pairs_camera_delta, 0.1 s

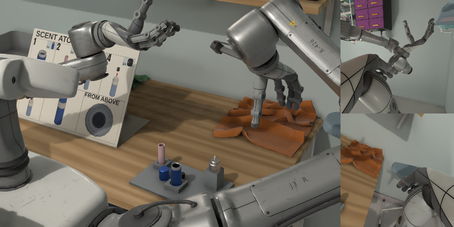R 219 -5 1129, 1 88 47, 72 -34 61, 104, tips 9 -10 133, 25 112 135, 7 113 135, -11 113 131. L -18 -230 1148, 69 -63 -36, -37 -73 57, 104, tips 9 10 133, 25 -112 135, 6 -113 135, -11 -113 131. Camera 816, -1 -88 -47

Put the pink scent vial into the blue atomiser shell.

R: position x=+0 y=+0 z=+0 rotation rx=+0.0 ry=-0.1 rz=-0.1 | L: position x=+38 y=-8 z=+73 rotation rx=-29.7 ry=-11.7 rz=+9.0 thumb thumb_x=+0 thumb_y=+0 thumb_z=+0 index index_x=+0 index_y=+0 index_z=+0 middle middle_x=+0 middle_y=+0 middle_z=+0 ring ring_x=+0 ring_y=+0 ring_z=+0
